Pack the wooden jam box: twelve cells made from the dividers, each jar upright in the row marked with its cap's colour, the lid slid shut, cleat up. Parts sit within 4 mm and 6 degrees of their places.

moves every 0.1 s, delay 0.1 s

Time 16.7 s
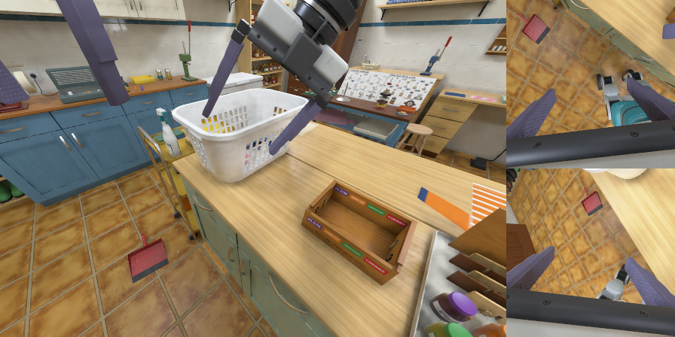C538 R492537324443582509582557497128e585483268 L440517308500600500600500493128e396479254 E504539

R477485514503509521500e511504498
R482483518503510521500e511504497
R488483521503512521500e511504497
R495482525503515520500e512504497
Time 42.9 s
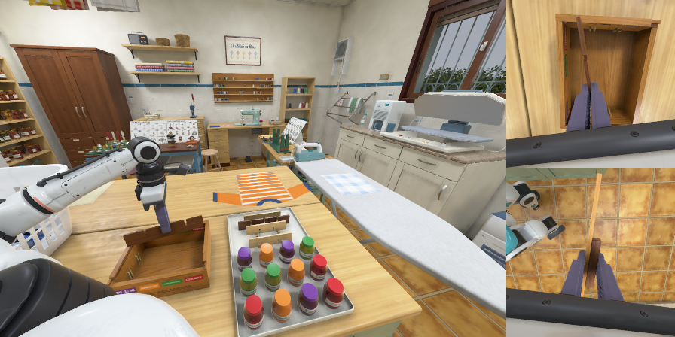C524 R599564222500600500600500501019e600515149 L430602356500600500538500407004e383556301 E546525

L499516500e497492495
L499521500500504500500e496494493
L500522500500508500500e498497496
L500519500500512500500e498501496
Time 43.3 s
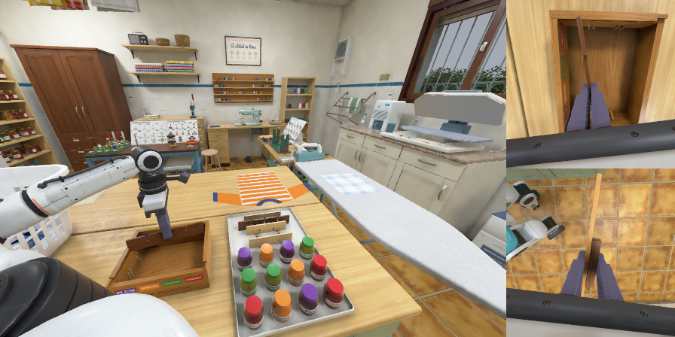C524 R599564222501600500600499501019e600515149 L430609356500600500534500406004e382553300 E546525

L500516500501514500500
L500514501501510499500
L499512500
L500511500
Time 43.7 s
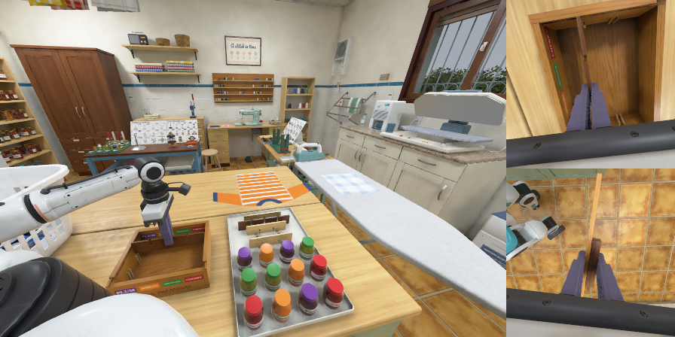C524 R599564222500600500600500501019e600515149 L430616356500600500518500402004e381553299 E546525

L500510500
L500505500
hold
hold
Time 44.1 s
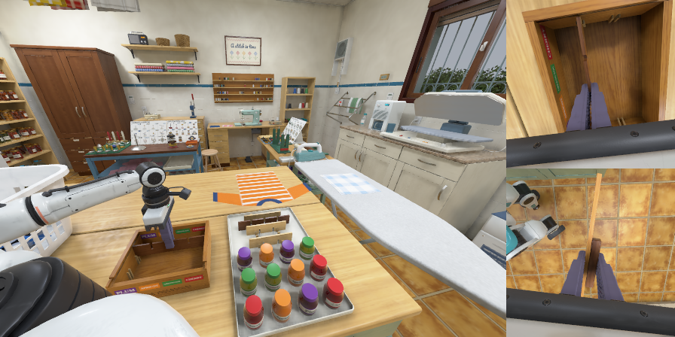C524 R599564222500600500600500501019e600515149 L430619356500600500519500402004e381553298 E546525

L500504500
L500509500
L500513500
L500515500
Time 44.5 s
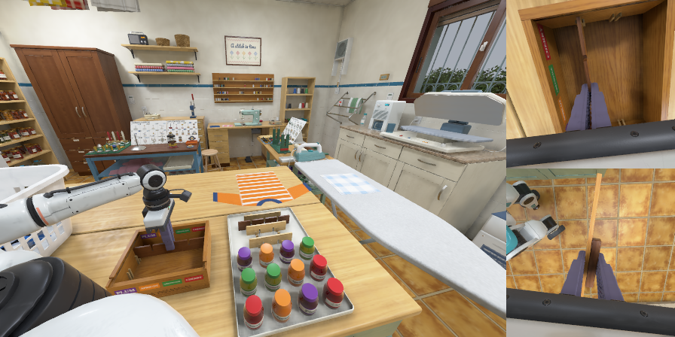C524 R599564222500600500600500501019e600515149 L430622356500600500519500402004e381553298 E546525

L500514500
L500511500500500500516
hold
L499501500
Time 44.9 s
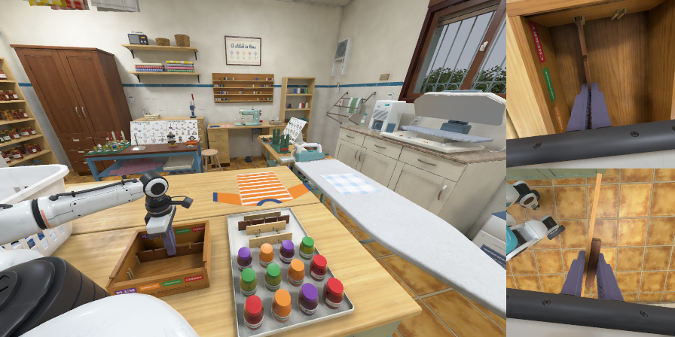C524 R599564222500600500600500501019e600515149 L430627356500600500519500402004e381552299 E546525

hold
hold
hold
L500499500
L500492500e500503499
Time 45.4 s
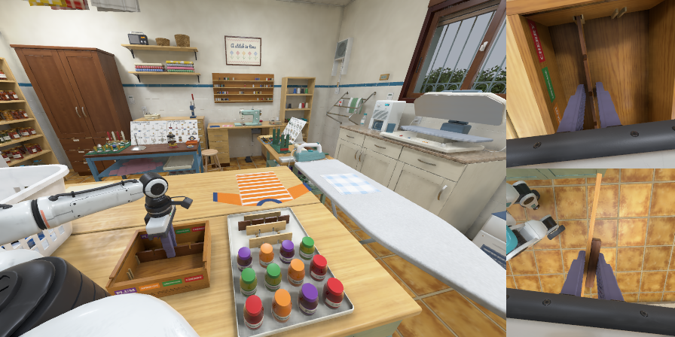C524 R599564222500600500600500501019e600515149 L429627356500600500519500402020e381552299 E546525

L501483500e500504499
L500469500e501502501
L501457500e502500504
L509455504e505497513
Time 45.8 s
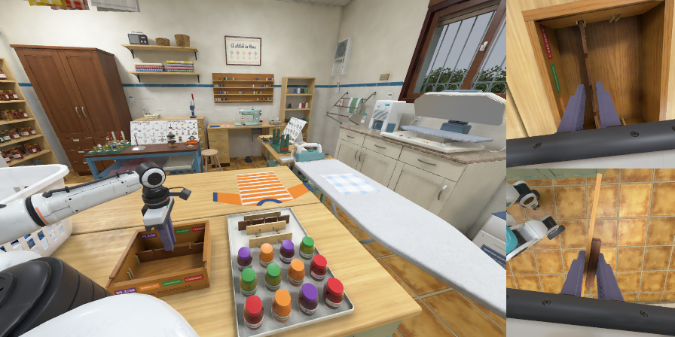C524 R599564222500600500600500501019e600515149 L430617356500600500519500402020e381553298 E546525

L520461509e512494527
L534479515
L544496520
L548506522
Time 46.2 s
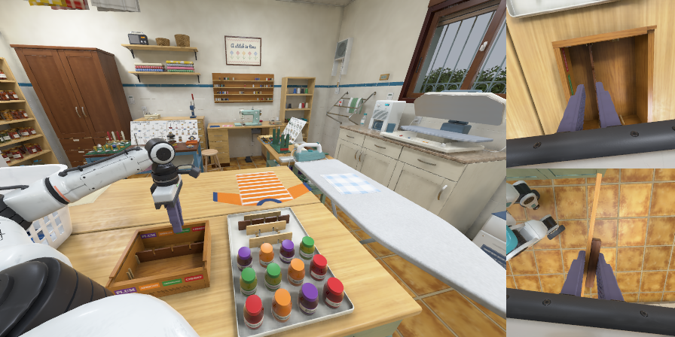C524 R599564222501600500600499501019e600515149 L441604361500600500519500402020e386551308 E546525

L549507522
L549507522500500500500
L549507522
L548507522
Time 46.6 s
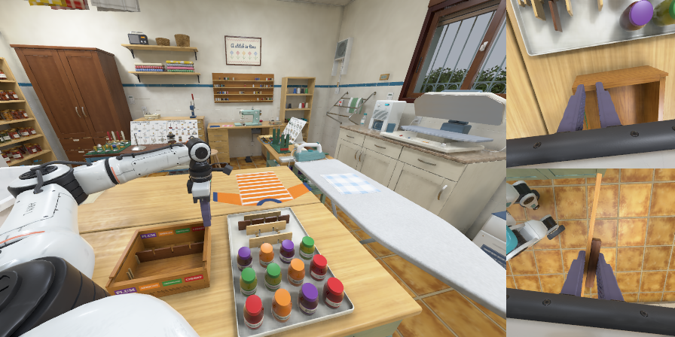C524 R599564222501600500600499501019e600515149 L462607370499600499519499402020e399545325 E546525

L548506522e541490528
L549506522e542490525
L549506523
L548507523
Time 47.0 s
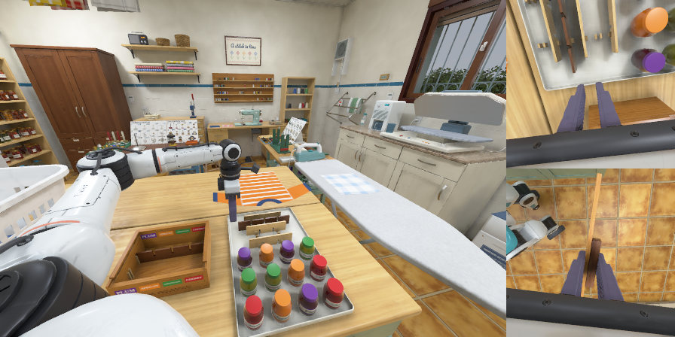C524 R599564222501600500600499501019e600515149 L483610380499600499519499402020e418542339 E546525

L548507522
L547506522
L544505521
L533504516
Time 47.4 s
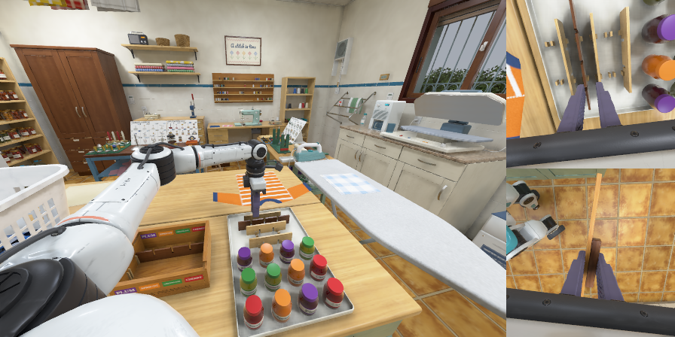C524 R599564222501600500600499501019e600515149 L504613389499600499519499402020e440541346 E546525

L521503510
L509501506e511497500
hold
hold
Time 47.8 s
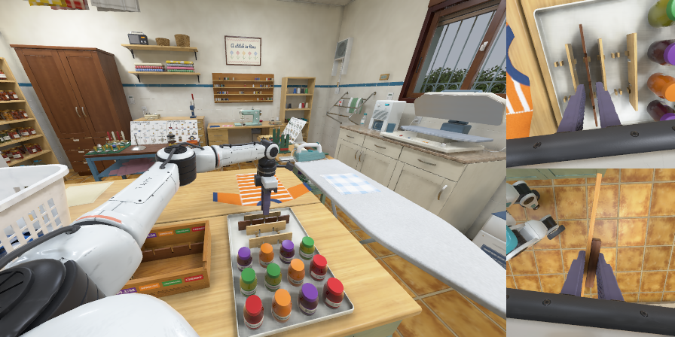C524 R599564222500600500600500501019e600515149 L512614393500600499519499402020e453541347 E546525

L499500500
hold
hold
L500507500
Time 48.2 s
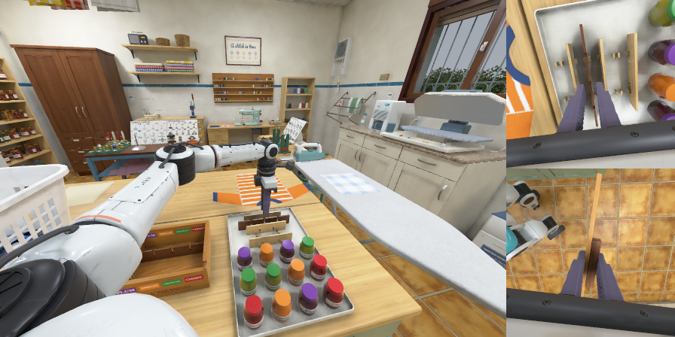C524 R599564222500600500600500501019e600515149 L512614393500600500519500402020e453541347 E546525

L500515500
L500524501
L500529501
L500526500
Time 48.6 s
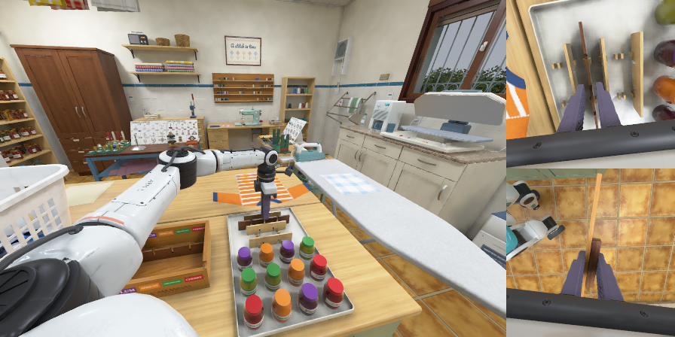C524 R599564222501600500600499501019e600515149 L512622393500600500519500402020e453544347 E546525

L500518500
L500509500
hold
hold
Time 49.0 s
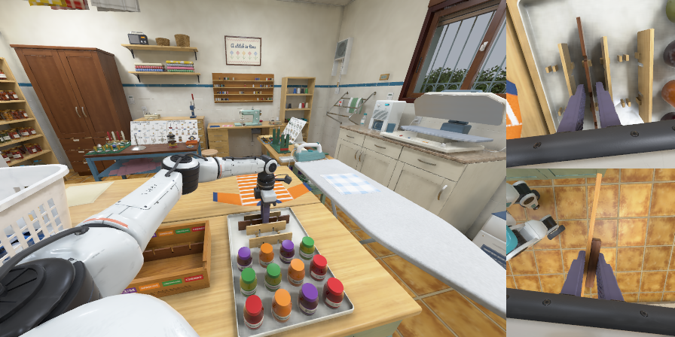C524 R599564222500600500600500501019e600515149 L512628393500600500519500402020e454547347 E546525

L500500500500500500480
hold
hold
hold
hold
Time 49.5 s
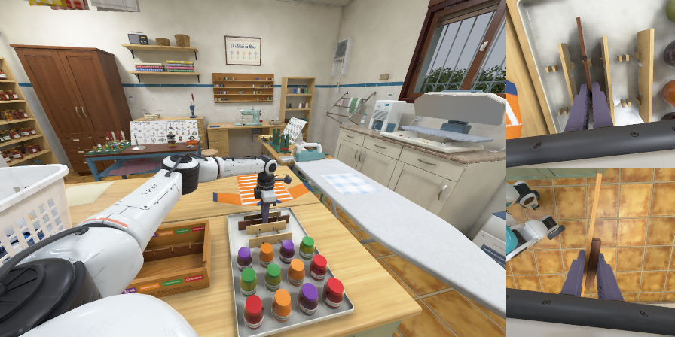C524 R599564222500600500600500501019e600515149 L512628393500600500519500402004e454547347 E546525

hold
L500499500
L500492500
L500483500
L500469500
